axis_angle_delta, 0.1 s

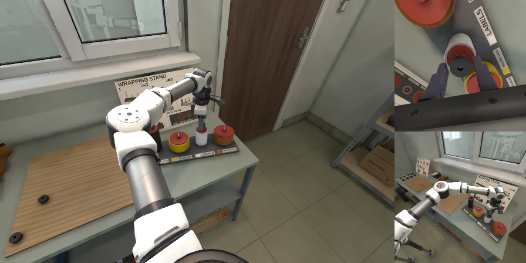R 862 120 142, 1 -1 -100, -100 -9 0, 42. Base. Camera 252 17 658, 72 15 -67, 20 -98 0

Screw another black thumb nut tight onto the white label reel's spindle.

position: 0.0 0.0 0.0; rotation: 0.00 0.00 1.00 30.0
base: 0.0 0.0 0.0
